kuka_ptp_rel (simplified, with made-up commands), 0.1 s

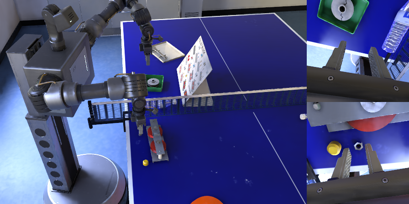R joints 100 -5 -125 106 -53 0 -3, 415 -17 39, 0 0 -100, 36 -93 0, 29. L joints 133 57 -127 130 -76 17 -7, 399 380 232, 0 0 -100, 26 -96 0, 44. Torso joints 693. Camera 658 -1144 1160, -11 77 -63, 99 14 -1

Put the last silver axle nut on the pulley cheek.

R: PTP_REL {A1 -0.90, A2 -0.23, A3 -0.82, A4 -0.63, A5 0.55, A6 -0.65, A7 -2.50}
L: PTP_REL {A1 -0.02, A2 -0.05, A3 0.01, A4 -0.05, A5 0.01, A6 0.02, A7 -0.01}
